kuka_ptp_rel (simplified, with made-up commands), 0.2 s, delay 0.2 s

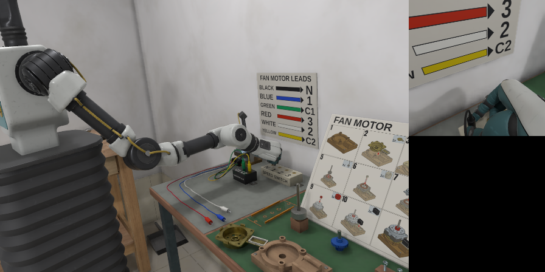R joints 28 17 63 3 -39 68, 650 -406 63, 55 33 -77, 55 -84 3, 1, tips 15 36 125, 16 59 126, 6 45 64, -10 43 56, -22 42 51. Torso joints 430. Base. Camera -238 -1082 480, 62 74 -26, 74 -66 -12

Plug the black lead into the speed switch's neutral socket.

PTP_REL {A1 0.23, A2 -0.25, A3 -0.97, A4 -0.27, A5 0.75, A6 0.03}
GRIP(0.0)
SET_thumb({thumb_x 0.2, thumb_y 3.9, thumb_z -1.2})
SET_index({index_x 0.1, index_y -3.3, index_z -1.1})
